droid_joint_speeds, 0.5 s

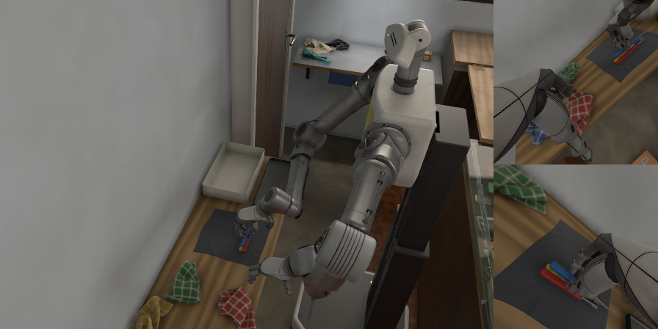R joints 42 2 -89 81 4 -82 98, 485 163 45, -1 -1 -100, 100 4 -1, 9, tips 16 38 135, 25 64 135, 7 63 135, -11 61 131. L joints 46 98 -122 126 -49 -35 133, 321 418 159, 0 0 -100, -99 17 0, 104, tips 9 10 133, 25 -112 135, 6 -113 135, -11 -113 131. Torso joints 906. Base. Camera 178 1222 1371, 21 -72 -66, -96 -29 1

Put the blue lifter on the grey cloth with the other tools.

[0.01, -0.02, 0.00, -0.03, 0.01, 0.01, 0.00, 1.00, 0.000, 0.000, 0.000, 0.000, 0.000, 0.000, 0.000, 0.000, 0.000, 0.000, 0.000, 0.000, 0.00, 0.00, 0.00, 0.00, 0.00, 0.00, 0.00, 0.00, 0.000, 0.000, 0.000, 0.000, 0.000, 0.000, 0.000, 0.000, 0.000, 0.000, 0.000, 0.000, -0.001, 0.000, 0.000, 0.000]
